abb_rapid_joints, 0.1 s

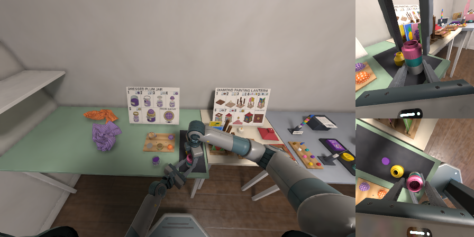R joints 47 25 -69 116 -125 105 154, 467 -76 82, 0 0 -100, -97 -25 0, 71. L joints -16 1 -24 108 -140 30 -48, 466 -74 19, 67 -67 -31, -71 -71 0, 50. Torso joints 801. Base. Camera 135 0 747, 71 1 -71, 1 -100 0
T_ROB_R: MoveAbsJ [47.2,25.0,-68.8,115.8,-125.4,105.3,153.7], vmax, fine, tool0;
T_ROB_R: g_MoveTo 71.1;
T_ROB_L: MoveAbsJ [-16.1,1.1,-23.8,108.2,-140.3,30.0,-48.1], vmax, fine, tool0;
T_ROB_L: g_MoveTo 50.2;
Set_torso [801.1];
Set_base [0.0,0.0,0.0];

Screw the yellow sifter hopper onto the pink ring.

T_ROB_R: MoveAbsJ [49.6,25.5,-70.2,116.8,-123.2,104.9,146.2], vmax, fine, tool0;
T_ROB_L: MoveAbsJ [-16.0,1.2,-23.9,108.1,-140.2,29.9,-48.2], vmax, fine, tool0;
T_ROB_L: g_MoveTo 41.0;
Set_base [-0.1,-0.2,0.0];
